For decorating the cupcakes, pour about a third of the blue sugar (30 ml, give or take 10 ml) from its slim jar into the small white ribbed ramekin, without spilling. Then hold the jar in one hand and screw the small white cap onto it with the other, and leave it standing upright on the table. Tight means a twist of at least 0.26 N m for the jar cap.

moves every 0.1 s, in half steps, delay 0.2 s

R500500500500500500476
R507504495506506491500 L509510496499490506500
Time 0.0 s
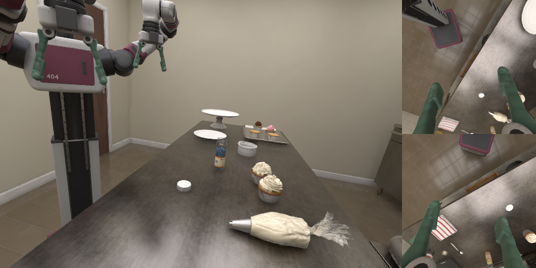C515 R431508354500600500585500553100e377466378 L447494450500600500585500553100e452440509

R520510490513518478500 L525526489498476512500
R530518484523528470500 L543540478498464520500
R535522479534534462500 L555550471497452526500
R531522478543540460500 L561558470494442529500
R520518482549542463500 L565562473492438531500
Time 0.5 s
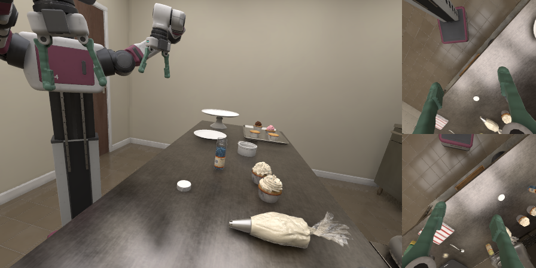C515 R435510352519598512590478537078e375471373 L454500446488599497571511569100e459447508

R509516486552544468500 L565564475490436531500
R502514490554544475500 L564564477486434530500
R495514493557544479500 L562564478484434529500e516584520
R493514494557546481500 L564564479484434529500e506566522
R489514494559546482500 L565564481484434529500
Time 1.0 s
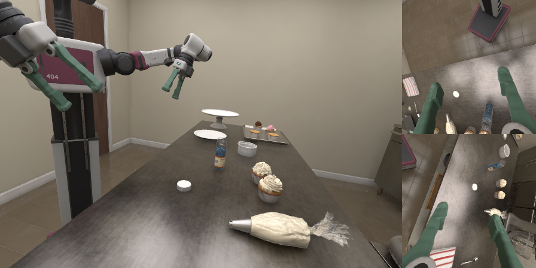C515 R439515347556573538582447479076e365489363 L472518439466590473512533594100e470468510

R485512493559544484500 L563560482482434527500
R487510495556542485500 L563558482480434527500
R486510497552538486500 L564558487480432527500
R490508498541532490500 L566556489480432527500
R492506498532524492500 L567554492480434527500
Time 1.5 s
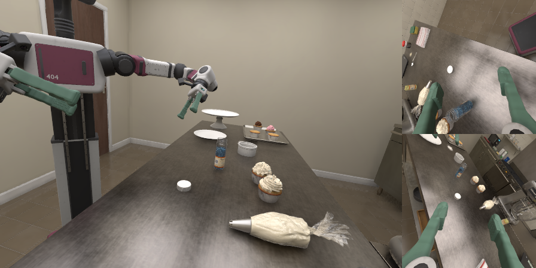C515 R436518345583540539553465423076e352515363 L489535435471573438446541573100e470490516

R494504499520514494500 L569556492480434527500
L569556492482432529500
L567556492480434528500
R500500500500500500500 L563554491480436528500
L554548487480440527500
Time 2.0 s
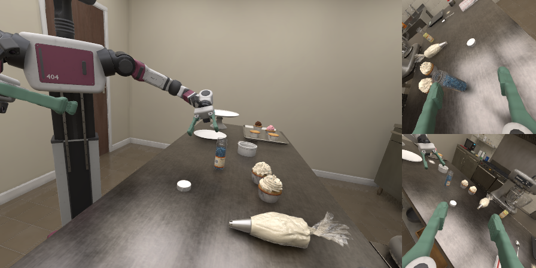C515 R434519345590529533539479410076e347527366 L508551433501555416405528517100e464512519

R500500500 L543538480479448522500
L532526476482460519500
L519518475485472515500
L510510482490482508500
L504502493495492503500
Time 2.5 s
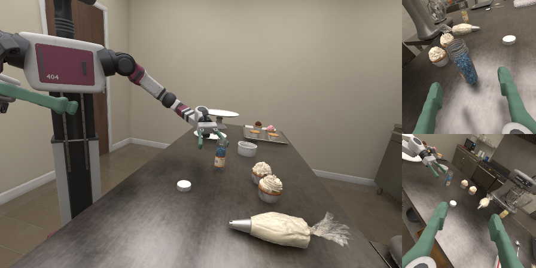C515 R434519345590529532539479410076e347527366 L520563428530543415405504469100e457529513

hold
hold
hold
hold
L511514478500500498460
L519528457500500498460
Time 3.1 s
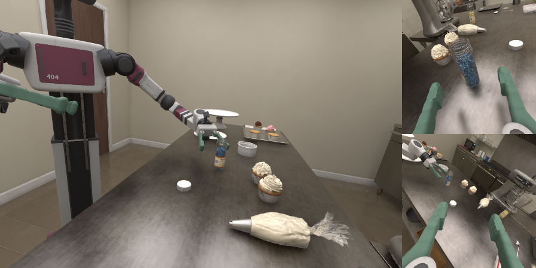C515 R434519345590529532539479410076e347527366 L521564427534541415407500463100e456532511

L520530451502500500460
L518526455
L513518466500500500460
L508512479500498500460
L504504493500498500460
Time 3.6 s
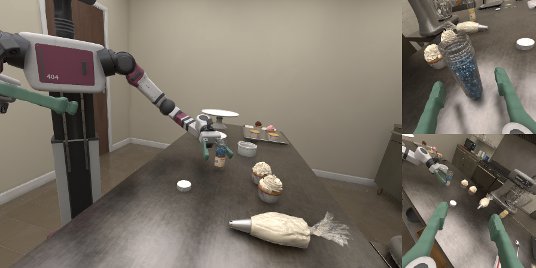C515 R435520345590529532539479410076e347527366 L525570417534541415407500463086e458538497

L500500500500500500462
hold
hold
hold
hold
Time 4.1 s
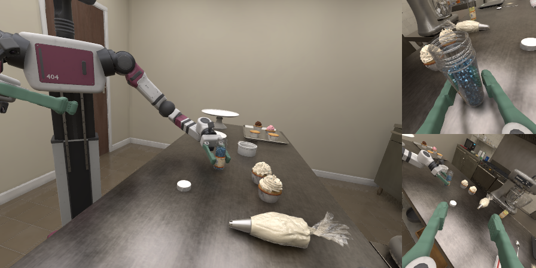C515 R434519345590529532539479410076e347527366 L526571414534541415407500463042e458539493

L500500500
L500500500500500500493
L500500500500500500504
L502488502497498504500
L505468505494494511500
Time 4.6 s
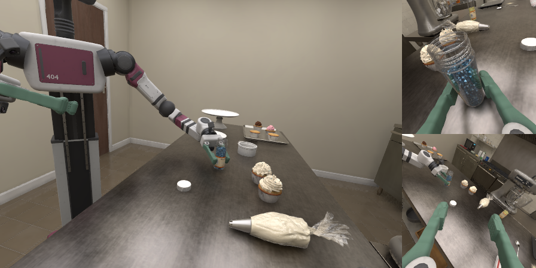C515 R435519345590529533539479410076e347527366 L526571414534541415407500463037e458539493

L512458511488488520500
L520462521483482531500
L527472526480476537500
L531480527480472539500
L535486526480470539500
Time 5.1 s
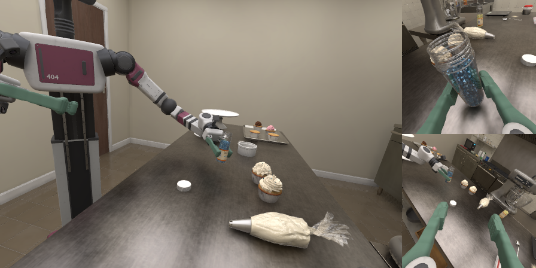C515 R435520345590529533539479410076e347527366 L529564417535539415412482456037e460535497

L535490526480470537500
L535492528478470536500
L533492529478470536500
L531490529479470534500
L533492529479470534500
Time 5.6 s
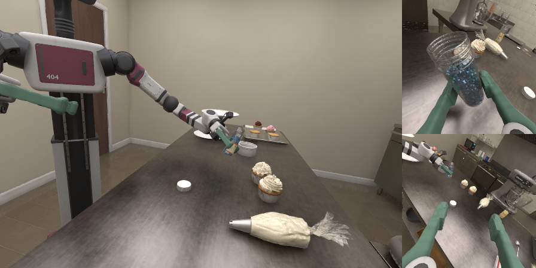C515 R435520345590529532539479410076e347527366 L539560424545537418441444442037e462533498

L533492527477468534500
L533492527475468532500
L535494530473468529500
L535494530473466529500
L531496527472468527500
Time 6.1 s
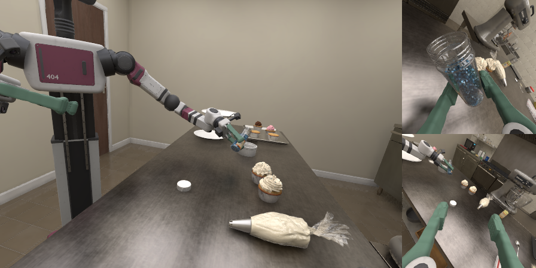C515 R435520345590529532539479410076e347527366 L548558432556536425482417447037e463531499

L526498524468472524500
L517502518465480523500
L507504508461492520500
L500500500462498517500
L500490502469498512500
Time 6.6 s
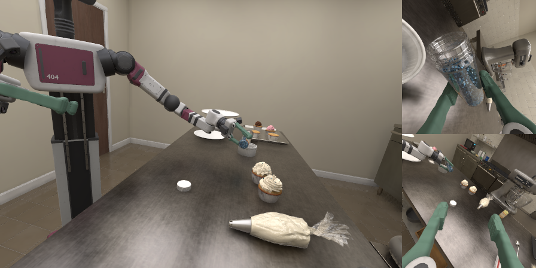C515 R435520345590529532539479410076e347527366 L556558439566531432517405474037e463532497

L500488502480500508500
hold
L500498500
hold
hold
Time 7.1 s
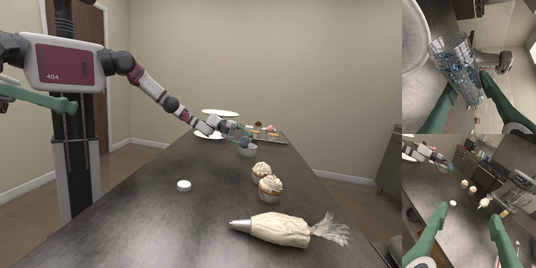C515 R435520345590529532539479410076e347527366 L556557440564520426527404497037e463533494

hold
hold
hold
hold
hold
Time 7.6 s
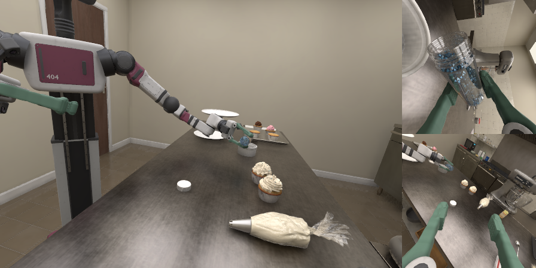C515 R435520345590529532539479410076e347527366 L556557440564520426527404497037e463533494

hold
hold
hold
hold
hold
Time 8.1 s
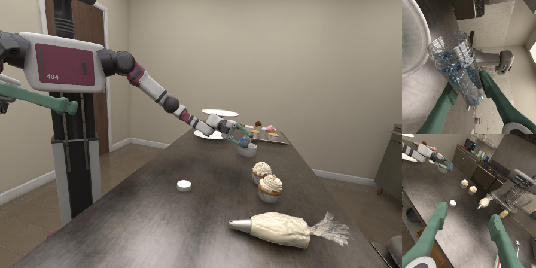C515 R435520345590529532539479410076e347527366 L556557440564520426527404497037e463533494

hold
hold
hold
L499488504486500507500
L501478506471500512500
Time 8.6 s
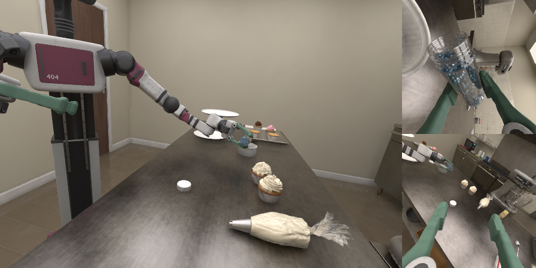C515 R435520345590529532539479410076e347527366 L556557440564520426527404497037e463533494

L502476509469500512500
L502478509471500512500
L503480507475500511500
L503484505480500508500
L501490504
